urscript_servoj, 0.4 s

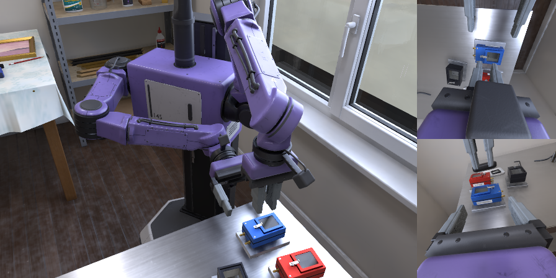R joints 90 -18 83 97 -10 76 69, 346 341 49, 62 75 -24, 77 -64 0, 94. L joints 170 -14 -35 110 42 -83 -150, 399 394 120, 0 0 -100, -73 68 0, 21. Torso joints 546. Camera 905 529 630, -73 -38 -57, -46 89 0
servoj([1.5789, -0.3222, 1.4539, 1.7000, -0.1683, 1.3287, 1.2115]) # right
rq_move(0) # right
servoj([2.9611, -0.2432, -0.6090, 1.9283, 0.7395, -1.4433, -2.6106]) # left
rq_move(199) # left
set_torso([0.546])

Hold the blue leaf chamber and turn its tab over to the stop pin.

servoj([1.6830, -0.2386, 1.5265, 1.9231, -0.1334, 1.4983, 1.1637]) # right
servoj([2.9592, -0.3024, -0.6977, 1.7811, 0.8762, -1.7097, -2.5357]) # left
rq_move(128) # left
